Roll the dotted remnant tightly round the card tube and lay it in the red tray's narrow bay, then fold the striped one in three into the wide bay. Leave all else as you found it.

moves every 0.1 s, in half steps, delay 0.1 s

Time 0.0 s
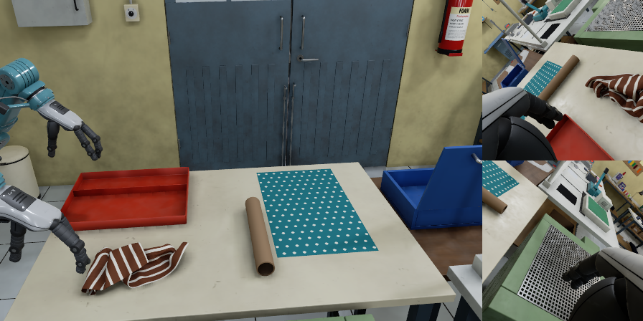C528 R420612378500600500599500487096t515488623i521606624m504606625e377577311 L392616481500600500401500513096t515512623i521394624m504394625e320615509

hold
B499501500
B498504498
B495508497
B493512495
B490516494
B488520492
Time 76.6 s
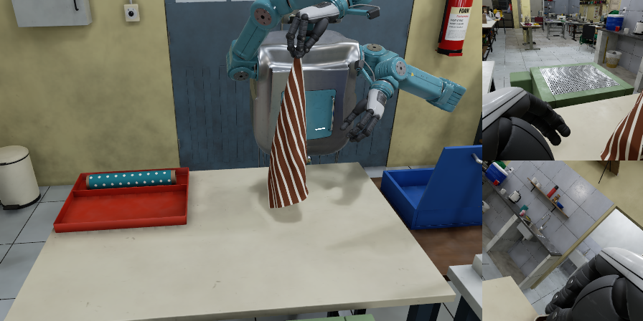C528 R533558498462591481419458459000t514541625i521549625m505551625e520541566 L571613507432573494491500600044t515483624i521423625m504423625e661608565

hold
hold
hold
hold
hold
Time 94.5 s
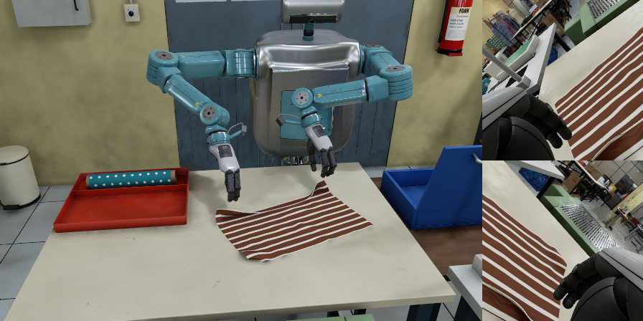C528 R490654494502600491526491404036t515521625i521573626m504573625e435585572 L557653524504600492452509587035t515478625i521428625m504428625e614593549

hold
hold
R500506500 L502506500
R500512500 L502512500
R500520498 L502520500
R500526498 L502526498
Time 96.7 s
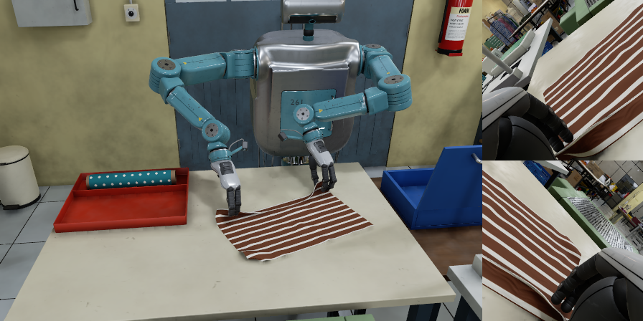C528 R491666493502600491526491404019t515530625i521563626m504565626e437591568 L559666524504600492452509587019t515469625i521434625m504435625e615601549

Rt500505500i500494500m500494500 Lt500495500i500505500m500505500
Rt500505500i500494500m500494500 Lt500495500i500505500m500505500
Rt500506500i500493500m500494500 Lt500495500i500506500m500505500
Rt500506500i500493500m500494500 Lt500495500i500505500m500505500
Rt500506500i500493499m500494500 Lt500495500i500506500m500505500
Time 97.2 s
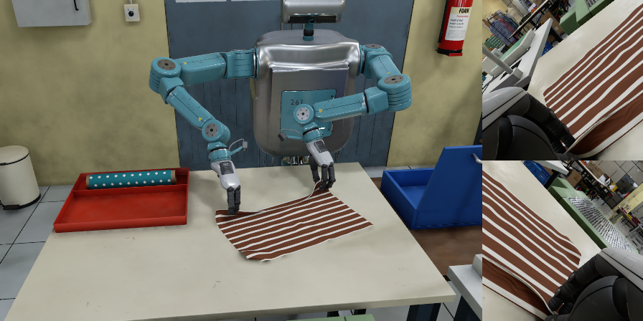C528 R491666493502600491526491404003t515538625i521555626m504556626e437591568 L559666524504600492452509587004t515462625i521442626m504443626e615601549

Rt500507499i500493498m500494499 Lt500494500i500506500m500506500
Rt500507499m500494499 Lt500494500i500506500m500506500
Rt500505499i500496499m500498499 Lt500493499i500508498m500507499
Rt502516494i499488496m500495497 Lt500495498i500506498m500503498
Rt504529487i497480491m501491495 Lt501480493i499515494m501509496
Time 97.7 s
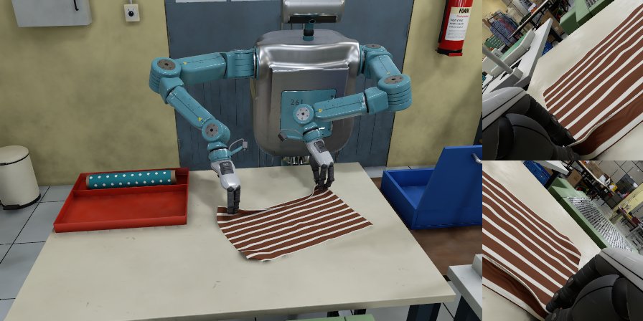C528 R491666493502600491526491404000t515539626i522552626m504551626e437591568 L559666524504600492452509587000t515461626i521446627m504447627e615601549

Rt505537481i496475487m501488493 Lt503467486i497523490m501513493
R500498500 Lt504459481i496528487m501516492e496492498
R500492500498500498500t505533482 L500492504496502498500
R498482500492500498500m501489494 L500482506492506494500m502511494
R496468500486500496500 L502470512484512492500t506463481m500512493
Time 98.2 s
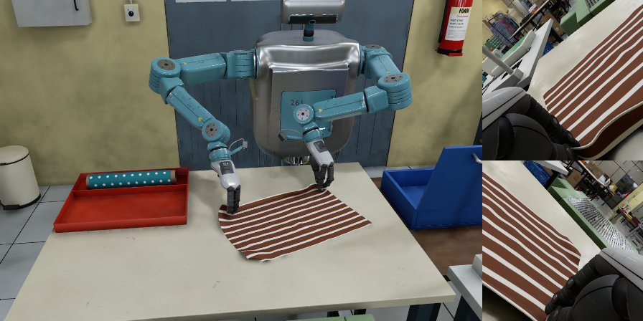C528 R491665493503599490526490404000t514544624i522549625m504550625e436591570 L559665524505599490453511587000t514456625i523449626m505451626e614598549

R494462504482500494500 L504462516478516488500i495526487e498486500
R494462506478500494500 L502462516474516488500e498496500
R492466508478500494500m503490495 L498468516476516488500m501513493e492510502
R492476508482500494500 L498478514480512490500e492514502
R494486506488498496500 L500486508486508494500e498508500
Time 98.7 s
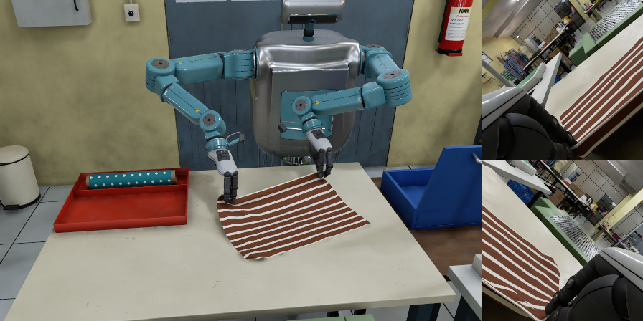C528 R489656493507596473525472407000t513544624i522549625m502549624e430593578 L559656527511594469467533589000t513455625i522450626m504451626e613598549

R498494504494498498500 Le498506500
L500498500
hold
hold
hold
hold
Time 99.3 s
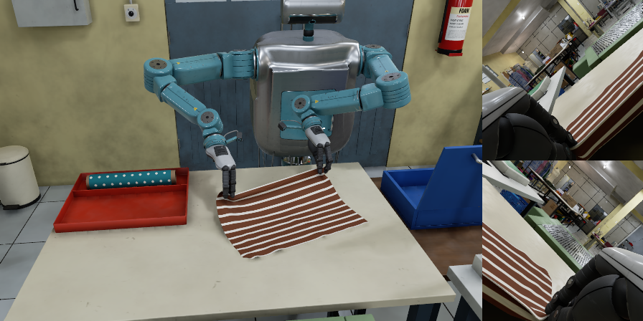C528 R489654494509595469525468409000t514544624i522549625m503549625e430594580 L559655527512593465470537588000t513455625i522450625m503451626e613599549

R498508504498502500500 L500508506498502498500
R494518510496502500500 L496518512496506498500e498522502
R490532516494500498500 L494532518492512498500e496534504
R488542522492500498500 L492540522490514496500e492534504
R488544524494500498500 L490542524492514496500e486532506
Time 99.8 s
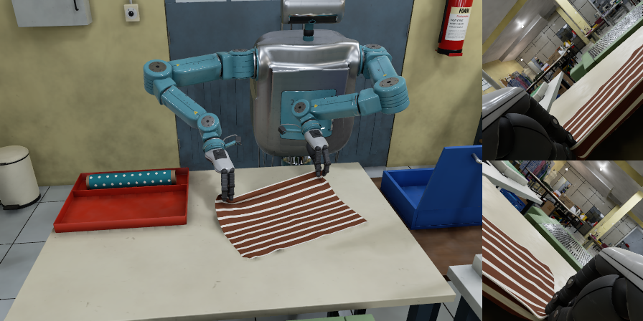C528 R487661497509593465524464410000t514544624i522549625m503549625e428597583 L558660531511591459477542588000t512455625i522451625m503451626e612604550

R488538522496500498500 L490538524496512498500e490530506
R490528516498500500500 L492530518498508500500
R494520510t506532483i496478489 L496520512t507464482
Rt504521489i498489494m502497497 L498510506500502500500t505476490i497513494m502505496
Rt502498498i499506499m501510500 Lt503502498i499494499m501490499
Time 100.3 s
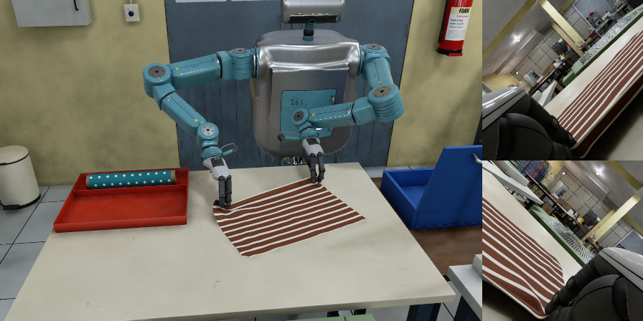C528 R486667501510593464524463410000t514543624i522548625m503549624e427600585 L556667535509590457483544588000t512455625i521450625m503450626e610610551

Rt501482501i500520501m500521502 Lt503520500i500482501m499480501
Rt501478501i500520501m501519501 Lt506520501i502481500m500485500
Rt502478501i499520500m501514500 Lt505523500i502482499m501486499
Rt501491500i499508500m501505500 Lt501510499i501492499m502494498
Rt500498500i499502500 Lt500504499i500498499m501498499
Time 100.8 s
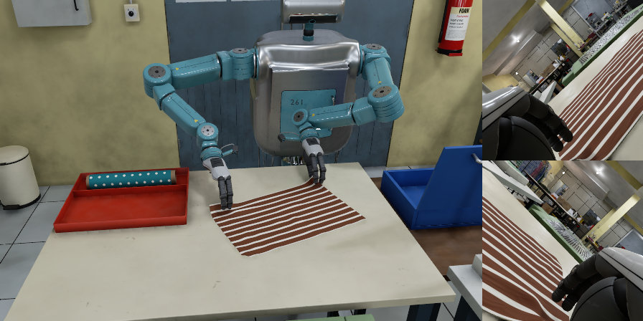C528 R485667501509593464524463410035t515522624i521572625m504571625e427600585 L556667535509590457483544588033t516477624i522429625m504429625e610609551

Lt499500500i500501500
hold
R500500502 L500500500502500500500
R498500504504500500500 L498498502506500502500e510508500
R496500508508500502500 L496498506510502502500e516512502
R494498512516500506500 L494498514518504504500e522516502
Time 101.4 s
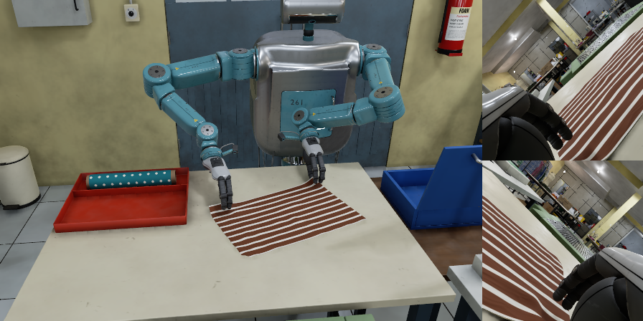C528 R485667502509594466524465409033t515523625i521571626m504571626e427599585 L556667535508591460483541590032t515477624i521430625m504430625e611611551

R490492516522500506500 L492494518526504504500
R490486516524500506500 L492486516530504506500e520488496
R492478514524500508500 L492478512530504506500e522476496
R498464506524500508500 L496462504526506504500e526470496
R502450498520500506500 L500450496524508504500e530468496
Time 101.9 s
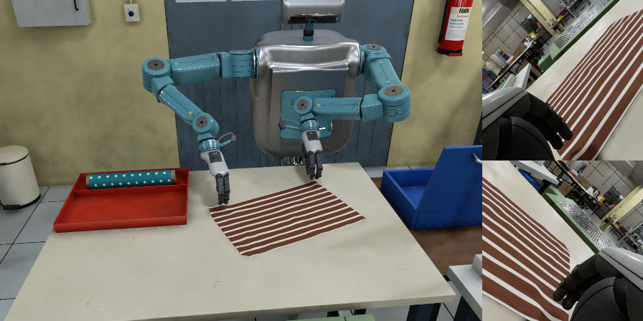C528 R483662506503599486525486404033t515523625i521571626m504571626e427593585 L554662540503599484486517598032t515477624i521430625m504430625e617608550

R506440492516500504500 L504440490518508504500e530464496
R508438488512500502500 L506438486512506502500e530452494
R508450486508500502500 L506450486508504500500e522456496
R504466488 L506466488504504500500e514472500
R502484494 L502484494502502500500
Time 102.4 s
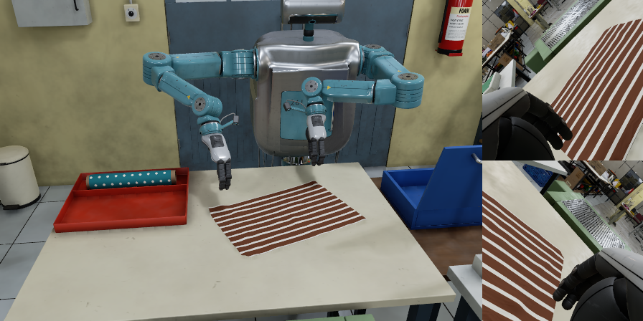C528 R484649503501600496526496403033t515523625i521571626m504571626e429588582 L555649537501600494491506599032t515477624i521430625m504430625e624598549

L500494498
R500500500 L500500500
hold
hold
R512502504500510500500t500496500i500504500m500504500 L500502486500510500500t500504500i500496500m500496500
R528504512502522500500 L500504468500520498500
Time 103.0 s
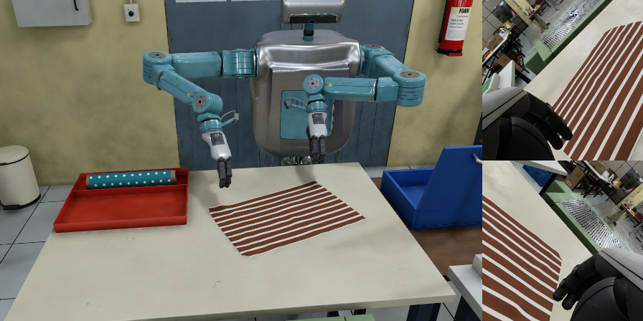C528 R485648503501600496525495403033t515523625i521571626m504571626e429587581 L555648537501600495492505600032t515477624i521430625m504430625e625597550

R550508521502536500500 L501508442500536498500t500503500
R568510527502548498500e543482435 L501510424502550498500
R579512533502558498500 L501512410502560496500e550492509
R583512533502564500500 L501514404500564496500e540492509
R585512535502564500500 L500512402500564498500
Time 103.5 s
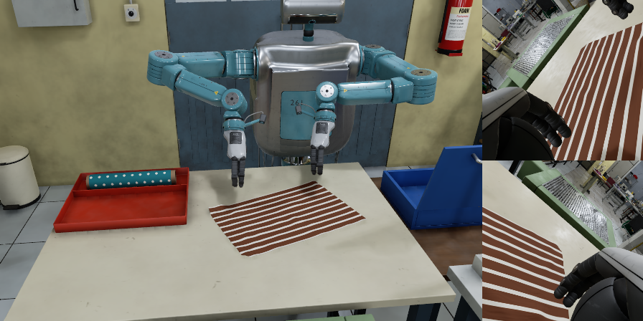C528 R500651510500600497485497401040t515519625i521575626m504575626e442583563 L555651519503600496532503595040t515480624i522426625m504426625e636596551

R585512535502564498500 L501512404500564498500
R579512533502560498500 L501512408500560498500
R572512529502556500500 L499512414500556498500e472502492
R568510527502554500500 L499510418498552498500e458510491
R566510527502552498500e605506462 L499506420498552498500
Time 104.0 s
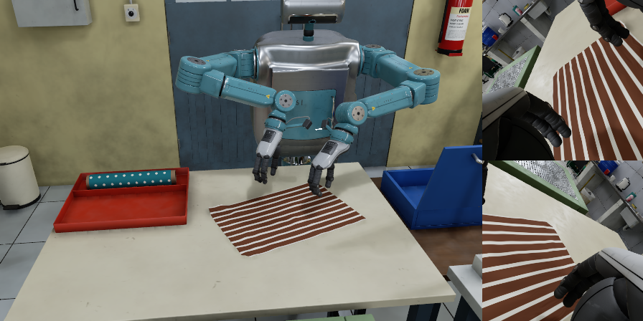C528 R521654518500600499436499423041t515519625i521575626m504575626e471586544 L555654495503600495576501565040t515480624i522426625m504426625e631597550

R560510527502546498500e596492475 L499508430498548498500
R546506519500534500500e578480487 L499508446498536498500
R530502514500522500500e552480495 L499506464498524498500
R514502506500512500500
hold
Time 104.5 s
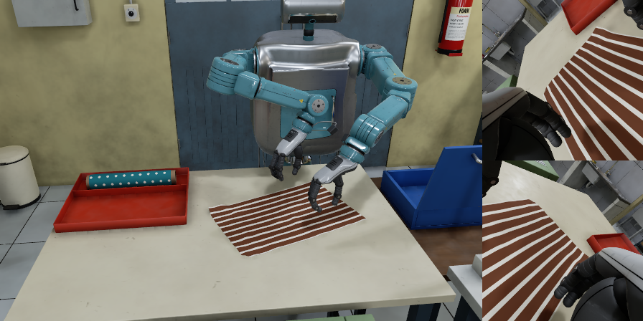C528 R533656524500600500415500448041t515519625i521575626m504575626e488583540 L555656481502600494593500537040t515480624i522426625m504426625e614602550

hold
hold
hold
hold
R500510500 L502510498
R500522500 L502524496
